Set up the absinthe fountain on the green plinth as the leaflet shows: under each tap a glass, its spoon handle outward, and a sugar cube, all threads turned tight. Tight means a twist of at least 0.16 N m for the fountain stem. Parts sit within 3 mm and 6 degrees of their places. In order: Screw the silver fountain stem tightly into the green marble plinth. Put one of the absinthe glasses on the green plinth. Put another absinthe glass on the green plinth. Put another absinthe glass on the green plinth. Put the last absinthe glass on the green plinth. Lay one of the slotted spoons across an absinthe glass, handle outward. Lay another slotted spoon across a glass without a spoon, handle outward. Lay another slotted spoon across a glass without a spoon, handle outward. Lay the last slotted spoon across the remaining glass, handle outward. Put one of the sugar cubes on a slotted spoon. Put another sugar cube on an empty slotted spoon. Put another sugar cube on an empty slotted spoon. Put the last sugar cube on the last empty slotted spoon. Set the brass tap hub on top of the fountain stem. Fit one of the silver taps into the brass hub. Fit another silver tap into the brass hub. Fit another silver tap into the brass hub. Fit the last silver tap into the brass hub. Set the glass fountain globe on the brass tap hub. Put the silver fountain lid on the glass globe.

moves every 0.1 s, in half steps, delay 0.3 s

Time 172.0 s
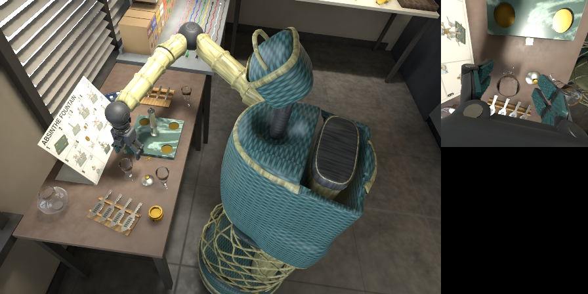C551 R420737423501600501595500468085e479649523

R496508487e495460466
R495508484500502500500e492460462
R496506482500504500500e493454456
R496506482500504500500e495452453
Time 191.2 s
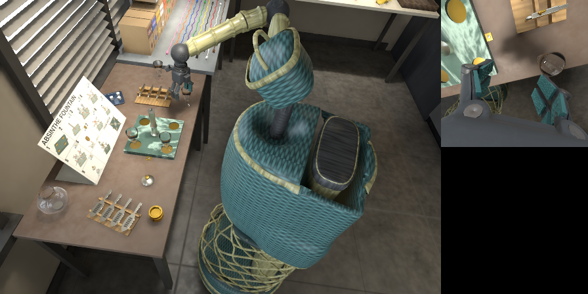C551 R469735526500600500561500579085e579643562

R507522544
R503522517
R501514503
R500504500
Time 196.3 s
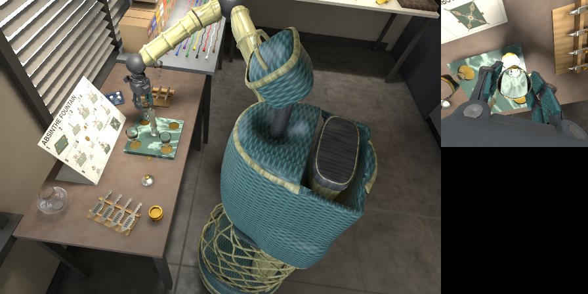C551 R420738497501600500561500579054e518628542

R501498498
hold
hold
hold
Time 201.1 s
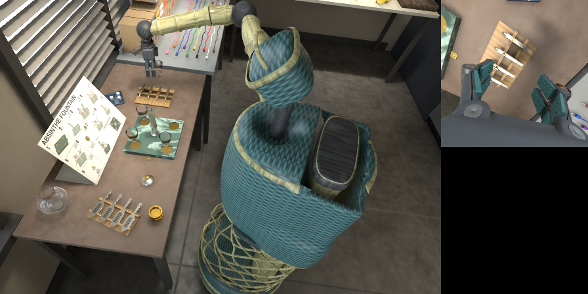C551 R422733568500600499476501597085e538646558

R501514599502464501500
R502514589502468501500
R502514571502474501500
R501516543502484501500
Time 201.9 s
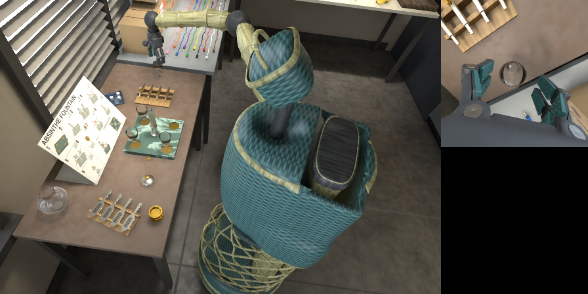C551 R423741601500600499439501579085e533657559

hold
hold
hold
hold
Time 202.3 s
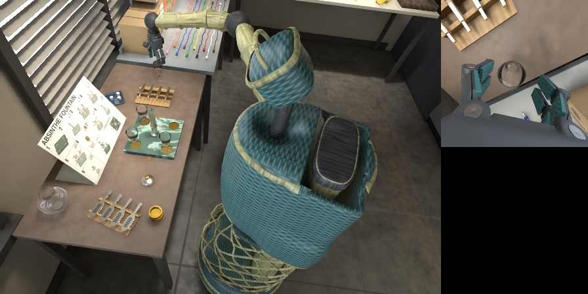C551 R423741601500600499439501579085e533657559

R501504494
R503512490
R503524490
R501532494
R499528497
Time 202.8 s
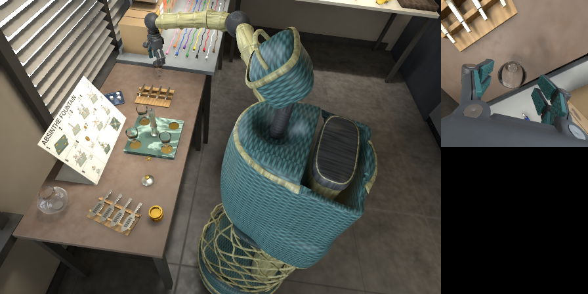C551 R423743600500600499439501579085e533658560

R501518498
R501508498
hold
hold
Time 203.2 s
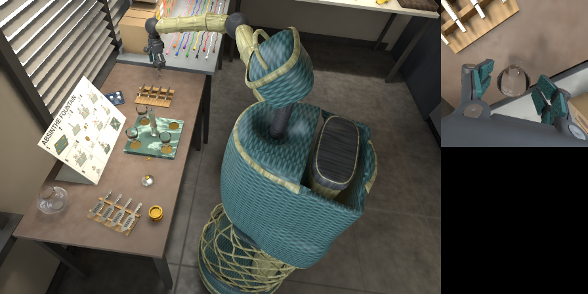C551 R423749600500600499439501579085e533660560

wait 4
R501498498500500500466
hold
hold
hold
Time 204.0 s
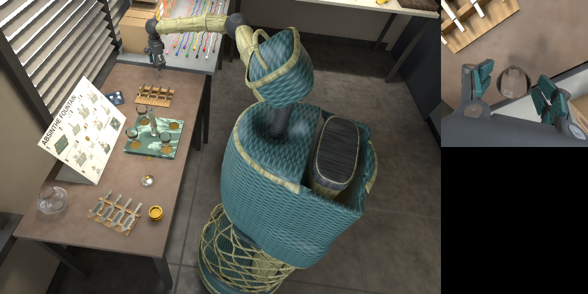C551 R423749600500600499439501579085e533660560

R501500498500500500494
hold
R498498499500500500493
R498498499500500500504
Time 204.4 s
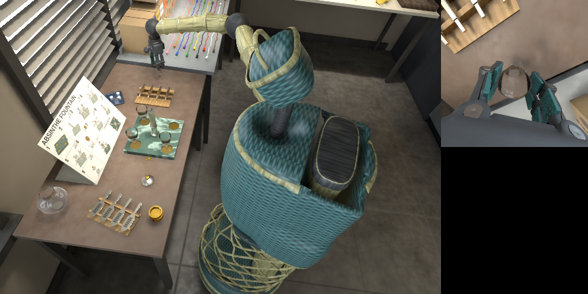C551 R423749600500600499439501579055e533660560

hold
hold
hold
hold
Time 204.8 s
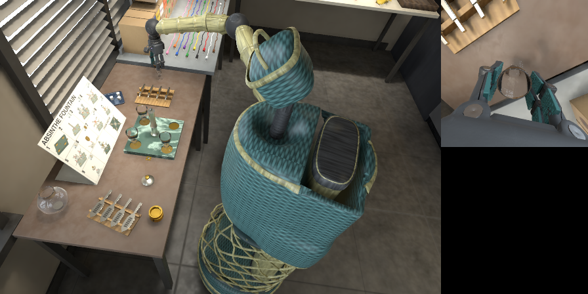C551 R423749600500600499439501579055e533660560

R502474496
R502446492
R507422477
R515412458
R524430431
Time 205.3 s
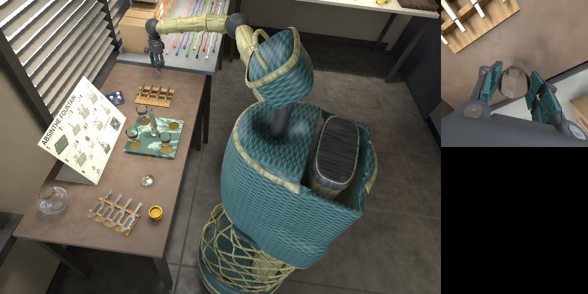C551 R423746599500600499439501579055e534658560

R529454412
R532478402
R532492397
R535498395
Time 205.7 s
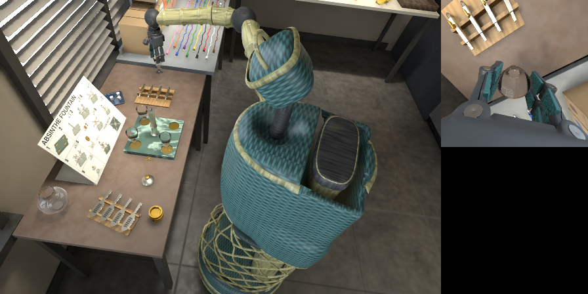C551 R427731588499600500439500579055e544650561

R535498395
R535498396
R533500396
R535500396
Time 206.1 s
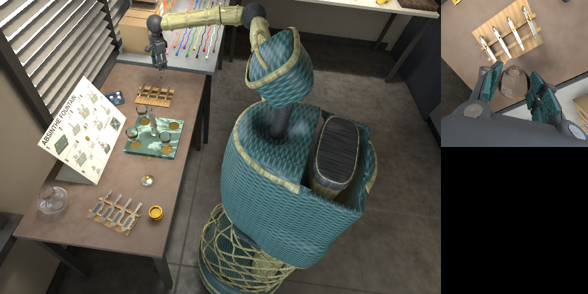C551 R434729567499600500439499579055e554647562

R535498395e517498502
R533498396
R533498396
R534498394
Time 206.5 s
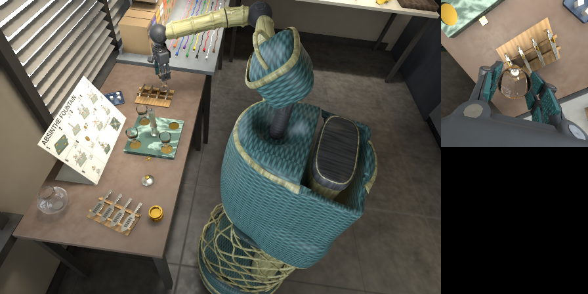C551 R441729545499600500439499579055e559646562

R535498395
R535498395
R533500396
R532508397
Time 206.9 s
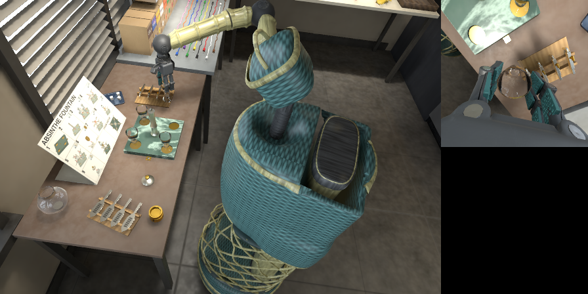C551 R449729522499600500439499579055e559643561

R531518404
R525538428e471504496
R515552456
R505550480
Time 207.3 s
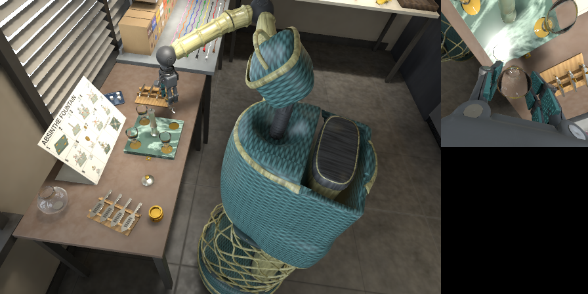C551 R456730501499600500439499579055e555639559

R501534494
R501514498
hold
hold
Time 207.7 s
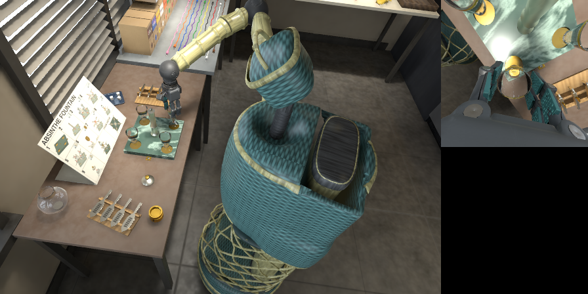C551 R458739493500600500439500579055e550641559

R499500497
hold
hold
hold
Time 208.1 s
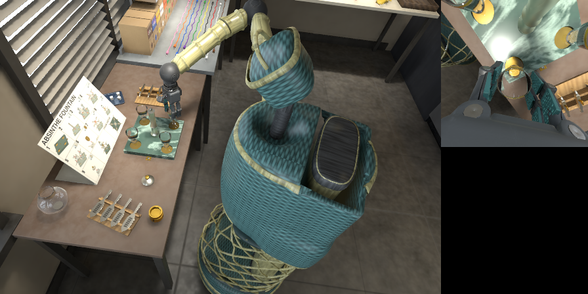C551 R458740493500600500439500579055e550642559

hold
R500502500
R500506500
R501508498
R501508498
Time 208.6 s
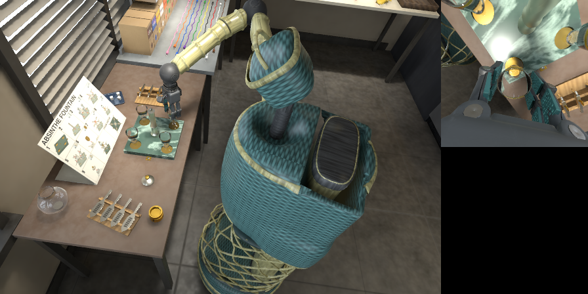C551 R458741492500600500439500579055e550642559

R501506498
R500506500
R498508499
R498508499
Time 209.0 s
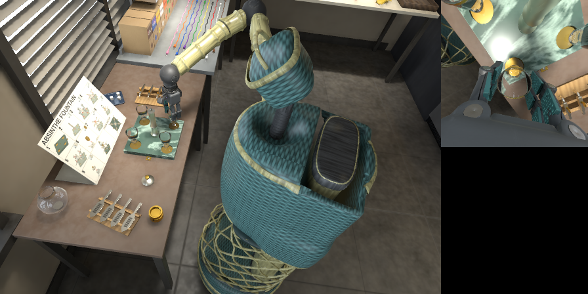C551 R458743492500600500439500579055e549642559

R500508500
hold
R501498498
hold
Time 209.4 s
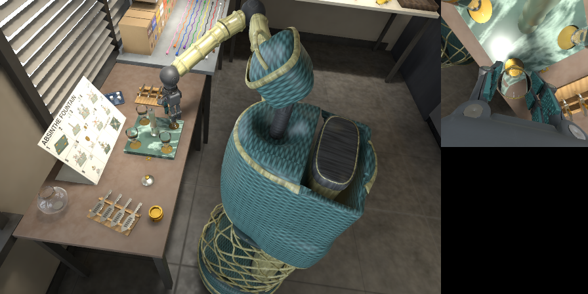C551 R458745492500600500439500579055e548643559

hold
hold
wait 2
R500500500500500500525
hold
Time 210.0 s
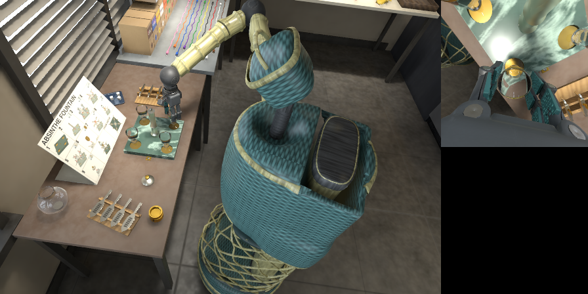C551 R458745492500600500439500579055e548643559

hold
hold
hold
hold
R501472498
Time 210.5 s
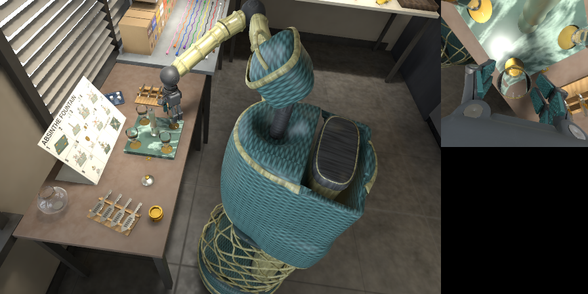C551 R458745492500600500439500579080e548643559

R501444498
R499416497
R499400497
R498392499
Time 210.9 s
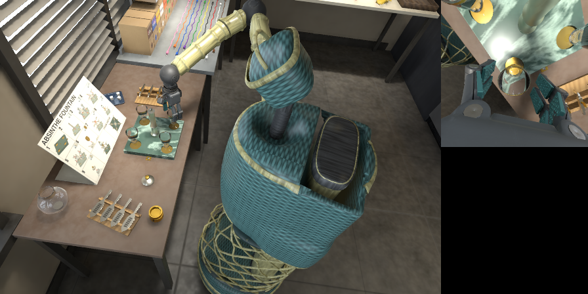C551 R458739492499600500439500579080e551641559

R499390497
R494394486501498498500e509464487
R484404470501496498500
R466440443501492498500
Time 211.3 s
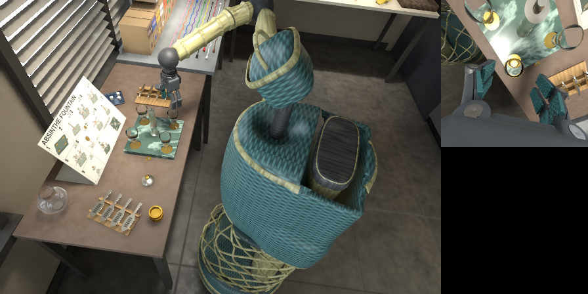C551 R458716492499600500439500579080e557633557

R454478418500488500500
R449516407500486500500
R449536409500488500500
R452544413500488500500
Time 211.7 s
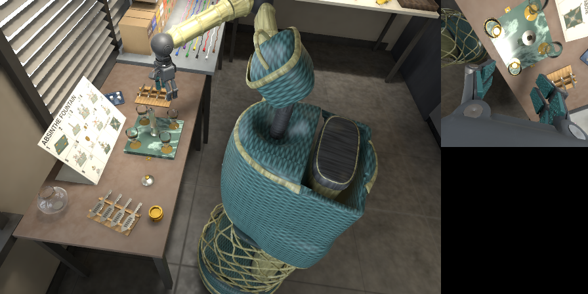C551 R452703481500600500434500575080e548623551

R451546410500488500500
R451548410499488502500
R451548410499486502500e399510451
R451546410499486502500
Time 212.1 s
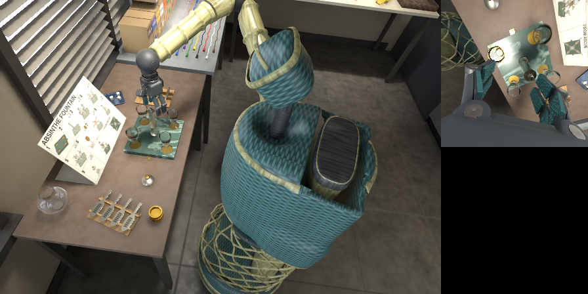C551 R441711462500600501428500569080e525619541

R451546410497488501500
R451546410497488501500
R451548410499486502500
R450548412499486502500
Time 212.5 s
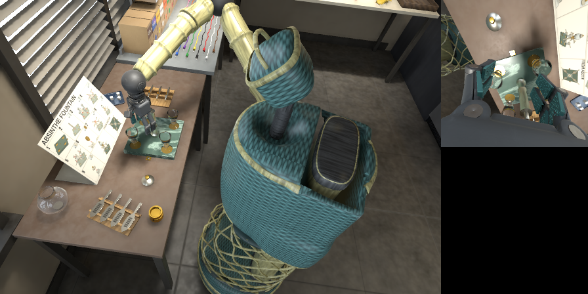C551 R430721443500600500421500562080e503620529

R452546413500488500500
R453546411499488502500
R451546410499486502500
R451548410499486502500
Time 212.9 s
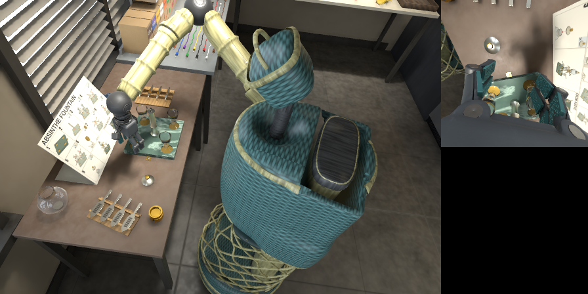C551 R420731424501600501416500554080e484625514

R450548412499488502500
R450548412499488502500
R454546414499488502500
R461546426499490502500
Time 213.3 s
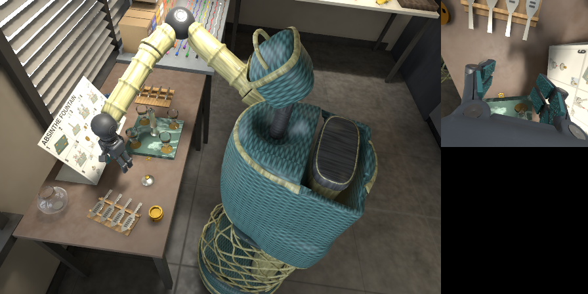C551 R409740405501600500411500545080e468633497

R470548444499492502500
R482542469
R494532490499498502500
R498518499
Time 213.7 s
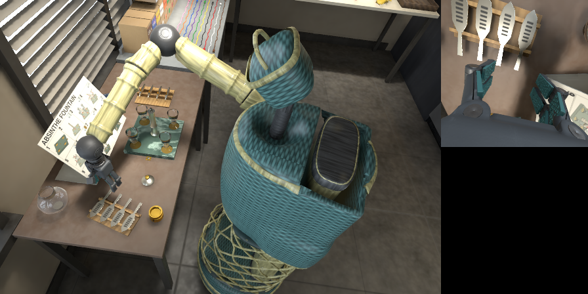C551 R400750390501600500408501538080e457642483

hold
hold
hold
hold
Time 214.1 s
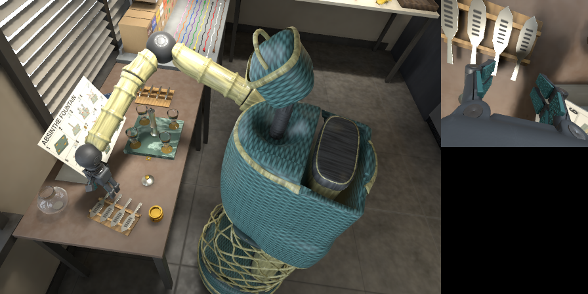C551 R399755388500600500407500537080e455645481

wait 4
R502500501
hold
hold
hold
R499514502500500500460
R498530504500500500460
R499540502500502500460
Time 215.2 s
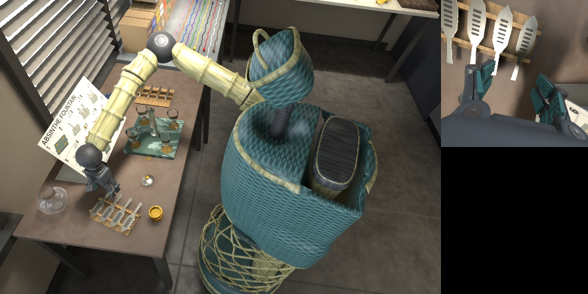C551 R400755388500600500407500538080e456644481

R498538499500502500475
R500530500
R500518500
R500508500
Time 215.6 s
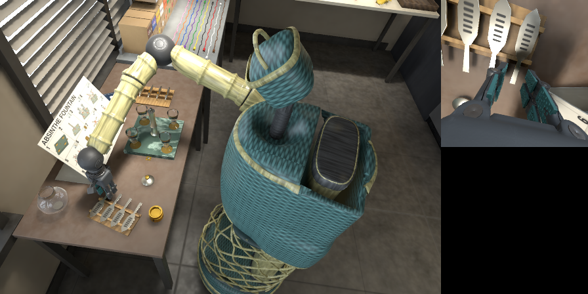C551 R399762389500600500408500538034e454649480

hold
hold
hold
hold
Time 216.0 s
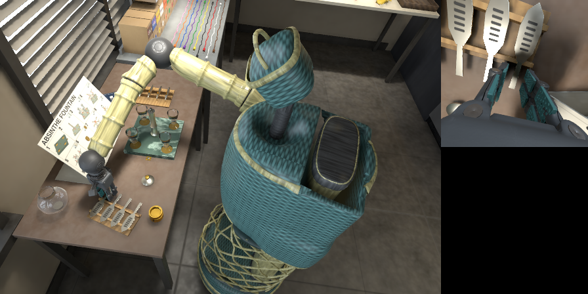C551 R399765389500600500408500538035e453650480

hold
hold
R500500500500500500473
hold
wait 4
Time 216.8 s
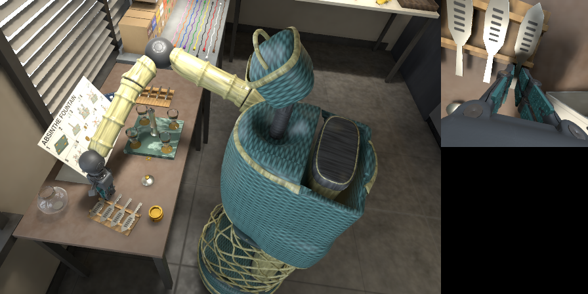C551 R399765389500600500408500538012e453650480

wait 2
R504474502
R507448508
R518428527500504500500
R531424549500506500500
R543438571500508500500
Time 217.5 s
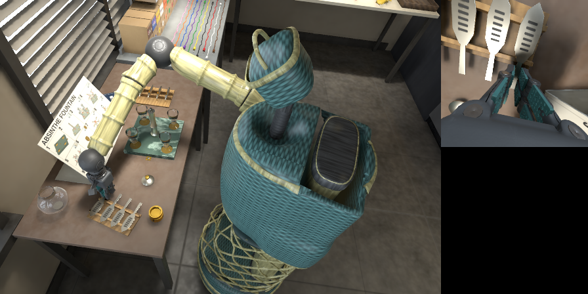C551 R400759390500600500408500538012e455647482

R551456584501510498500
R556464589501512498500
R556466589501512498500
R556466589499512497500
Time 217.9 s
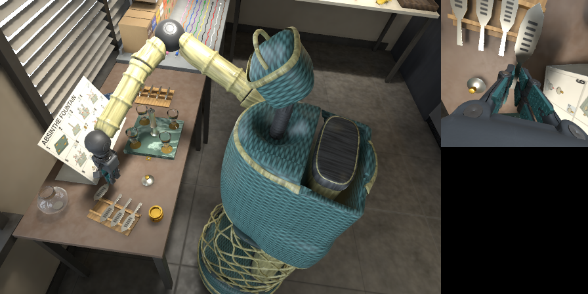C551 R409746403499600500410499544012e466636496

R556466589499512497500
R555466591501510498500
R555466591501510498500
R556464589501512498500
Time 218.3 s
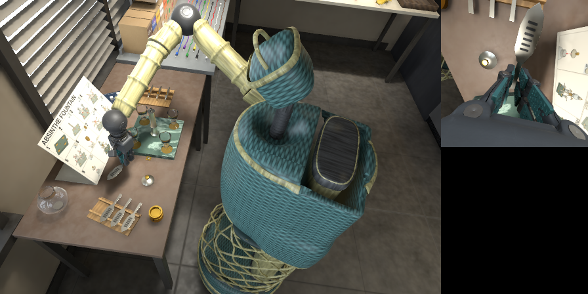C551 R421738422499600499414500551012e481629513

R556464589501512498500
R556466589501512498500
R553466590501512498500
R553466590501510498500
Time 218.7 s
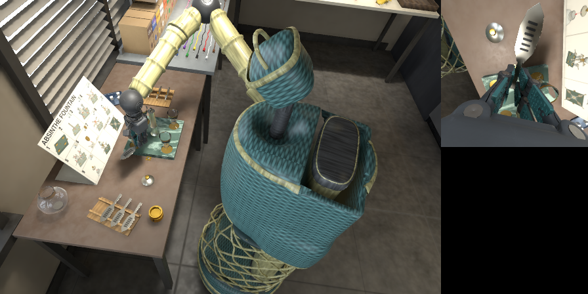C551 R433731442500600500419500558012e500624529

R555466591501510498500
R556466589501512498500
R556466589501512498500
R556466589503512499500
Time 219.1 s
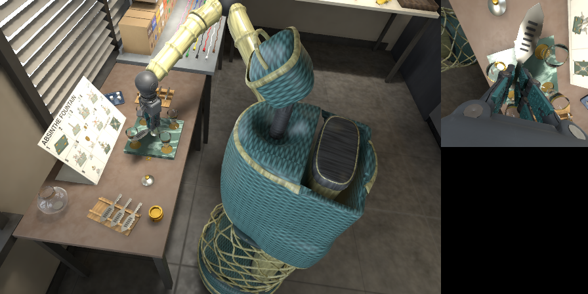C551 R445723461500600499423500564012e523623543

R555466591503512499500
R556466589501512498500
R555470591501510498500e613544537
R553490590501510498500
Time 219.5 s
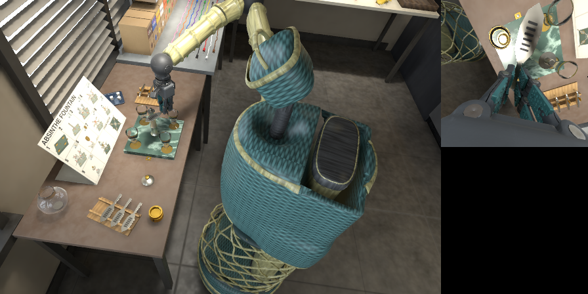C551 R457716480499600500430500571012e548627553

R551516584501512498500
R539552565
R524584541503504499500
R511592519
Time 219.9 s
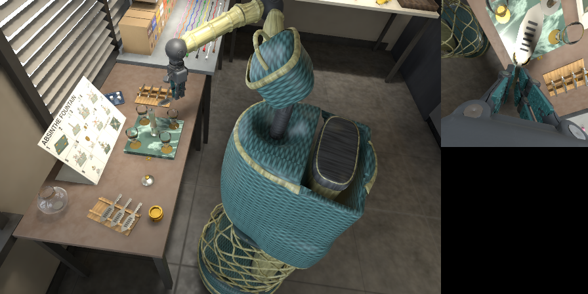C551 R469714498500600499436500576012e572638560

R502580505500502500500
R501556498
R501534498
R500516500
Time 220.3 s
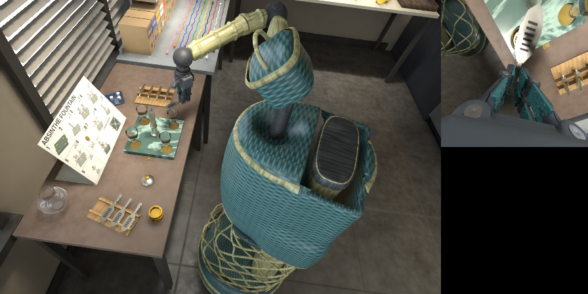C551 R473732504500600500437500578012e574646563

hold
hold
hold
hold
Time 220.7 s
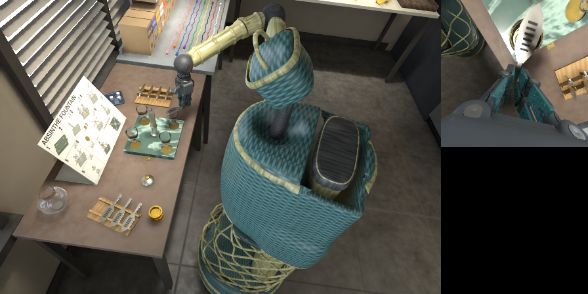C551 R473736504500600500437500578012e573647563

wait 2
R501500498
R501504498
R501506498
R501508498
R499508497
R498508499
R500506500502500501500
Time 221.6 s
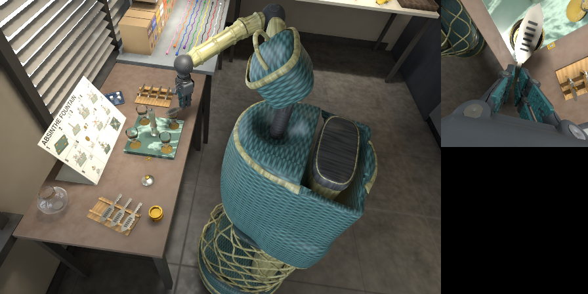C551 R473737504500600499437500578012e573648563

R500506500
R501506498
hold
hold
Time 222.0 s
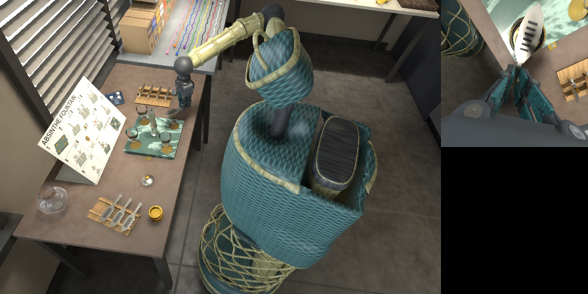C551 R473739504500600500437500578012e572648563

hold
R498498499501500498522
hold
hold
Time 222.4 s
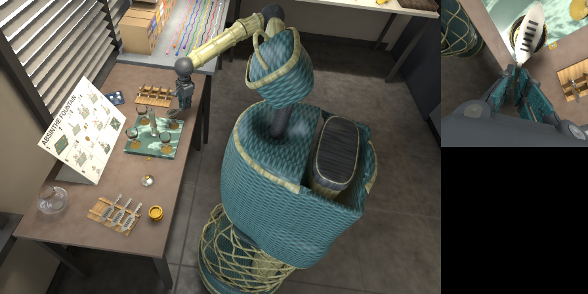C551 R473740504500600500437500578011e572648563

R501500498
hold
hold
hold
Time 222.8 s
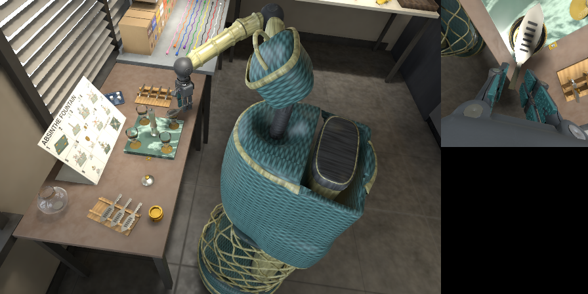C551 R473740504500600500437500578034e571648563

R499474497e508502502
R496448494e510492498
R489432477500498500500
R479428453500494500500
R464452430500492500500
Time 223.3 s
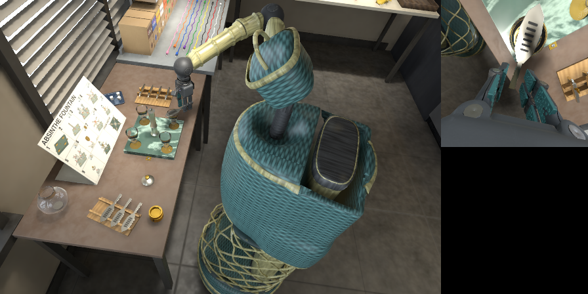C551 R473736504500600500437500578034e573647563

R457482413500490500500
R453506407498490499500
R453516407498488499500
R453520407500488500500e386472460
